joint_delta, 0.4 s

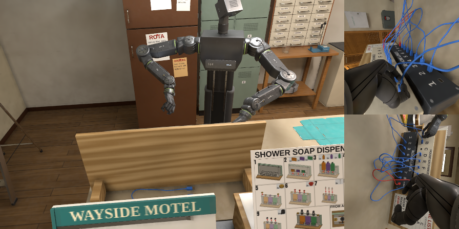R joints 62 79 -95 130 0 -46 27, 471 -302 185, 56 -47 -68, 64 77 0, 16, tips 14 19 91, 14 59 91, 5 36 62, -8 34 56, -18 33 50. L joints 64 37 -78 83 49 -29 -38, 669 114 195, 73 16 -66, -19 98 3, 0, tips 17 -31 89, 16 -46 91, 6 -37 59, -8 -34 52, -18 -33 48. Torso joints 815. Base. Camera 1738 31 1019, -82 -19 -54, -20 98 -4

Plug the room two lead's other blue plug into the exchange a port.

R501496500495504501498500t500499500i500500500m500500500r500500500l500500500 L511490490468531514472500t498494498i501506497m500500495r500500497l500499496 B500500500
